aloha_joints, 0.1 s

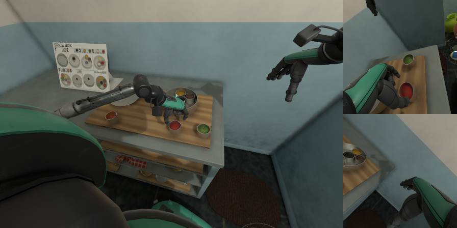R joints 100 39 -84 93 -104 67 -148, 581 -80 255, 0 0 -100, 91 42 0, 96, tips 15 -12 123, 21 106 124, 4 106 125, -13 107 122, -28 104 102. L joints 12 68 -16 128 68 -60 0, 414 216 93, -1 -1 -100, -76 65 0, 40, tips 15 -9 124, 15 -85 125, 6 -44 74, -10 -40 66, -21 -39 60. Torso joints 272. Base. Camera 113 42 506, 57 38 -73, 50 -86 -5
[0.218, 1.190, -0.278, 2.230, 1.188, -1.045, 0.006, 0.42, 0.015, -0.009, 0.124, 0.015, -0.085, 0.125, 0.006, -0.044, 0.074, -0.010, -0.040, 0.066, -0.021, -0.039, 0.060, 1.753, 0.688, -1.460, 1.629, -1.820, 1.174, -2.579, 1.00, 0.015, -0.012, 0.123, 0.021, 0.106, 0.124, 0.004, 0.106, 0.125, -0.013, 0.107, 0.122, -0.028, 0.104, 0.102, 0.272, 0.000, 0.000, 0.000]

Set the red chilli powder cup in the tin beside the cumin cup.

[0.203, 1.194, -0.275, 2.224, 1.188, -1.031, -0.004, 0.46, 0.014, -0.006, 0.124, 0.015, -0.089, 0.125, 0.006, -0.043, 0.074, -0.010, -0.040, 0.066, -0.021, -0.040, 0.060, 1.754, 0.687, -1.460, 1.629, -1.820, 1.174, -2.579, 1.00, 0.015, -0.012, 0.123, 0.021, 0.106, 0.124, 0.004, 0.106, 0.125, -0.013, 0.107, 0.122, -0.028, 0.104, 0.102, 0.272, 0.000, 0.000, 0.000]
